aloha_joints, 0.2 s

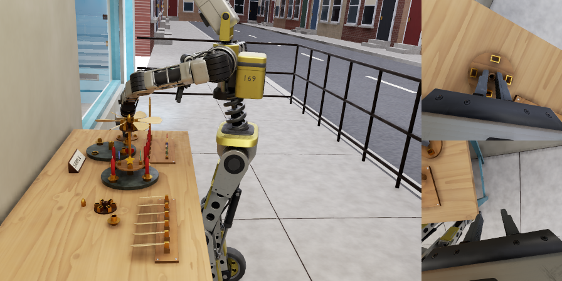R joints 93 101 -107 130 -102 68 10, 307 -380 151, 19 7 -98, 34 -94 0, 40. L joints 74 -6 -110 55 -93 44 1, 499 -123 23, 16 -34 -93, -89 -45 0, 17. Torso joints 465. Base. Camera -89 1555 610, 10 -94 -33, -99 -13 5
[1.299, -0.096, -1.921, 0.965, -1.621, 0.770, 0.012, 0.15, 1.616, 1.765, -1.864, 2.268, -1.776, 1.183, 0.179, 0.37, 0.465, 0.000, 0.000, 0.000]

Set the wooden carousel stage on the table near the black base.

[1.292, -0.100, -1.922, 0.955, -1.622, 0.766, 0.007, 0.00, 1.616, 1.764, -1.864, 2.267, -1.776, 1.183, 0.179, 0.37, 0.465, 0.000, 0.000, 0.000]
